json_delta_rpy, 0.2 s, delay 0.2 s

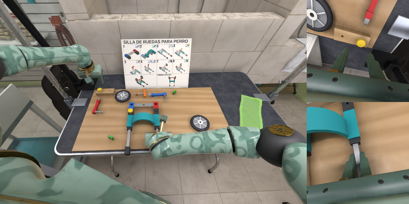R 390 111 29, 52 23 -82, 41 -91 0, 11. L 527 539 112, 22 13 -97, -45 89 1, 44. Base. Head 22 50. Camera 134 29 599, 59 24 -77, 38 -93 0

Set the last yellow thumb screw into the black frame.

{"right": {"grip": 0.00}, "left": {"rotation": {"roll": -0.2, "pitch": 0.2, "yaw": 0.3}}}
